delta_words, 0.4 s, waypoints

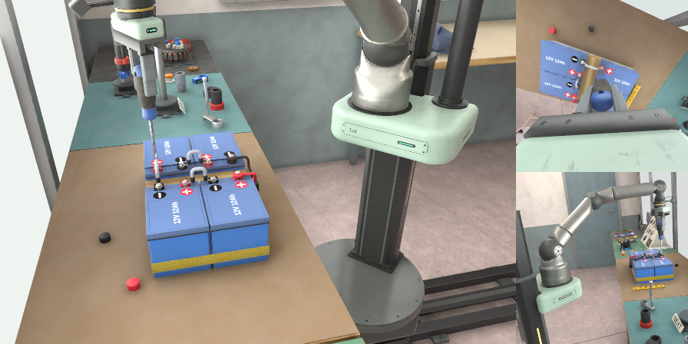R -204 267 776, 0 100 0, -60 0 80, 31. Camera 1312, 0 50 87, 100 1 0

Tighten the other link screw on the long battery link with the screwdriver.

R right 1 down 3 away 1 cw 54 close 30
